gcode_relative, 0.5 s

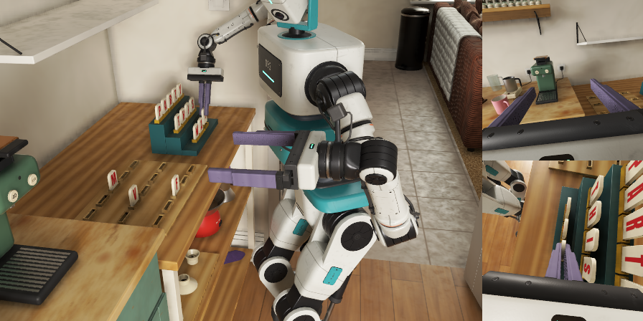R 249 -500 83, 18 38 -91, 90 -44 -1, 7. L 363 452 366, 85 -52 -7, -52 -85 5, 128. Base. Camera 529 1238 760, -21 -87 -45, -97 25 -3

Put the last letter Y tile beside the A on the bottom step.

T1 G91 G1 X0.5 Y-0.7 Z-12.4 A0.0 B0.0 C0.0 S0.0
